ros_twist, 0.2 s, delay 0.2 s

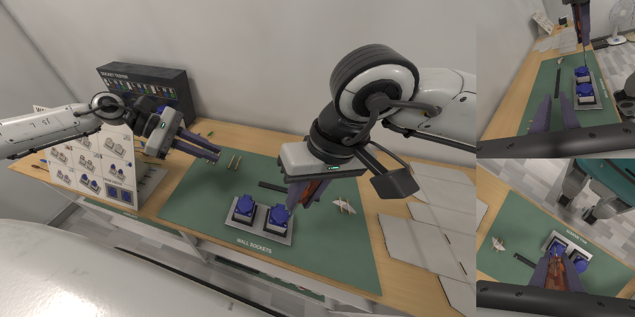R 347 -51 217, 0 0 -100, -42 91 0, 25. L 431 187 215, 26 -79 -55, -96 -18 -19, 20. Base. Camera 145 25 545, 64 21 -74, 31 -95 0

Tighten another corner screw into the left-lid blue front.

right_twist: {linear: {x: 0.001, y: -0.001, z: -0.028}, angular: {x: 0.01, y: 0.01, z: 0.06}}
right_gripper: {position: 0.000}
left_twist: {linear: {x: 0.000, y: 0.000, z: 0.000}, angular: {x: 0.00, y: 0.00, z: 0.00}}
left_gripper: {position: 0.020}
cmd_vel: {linear: {x: 0.000, y: 0.000}, angular: {z: 0.00}}
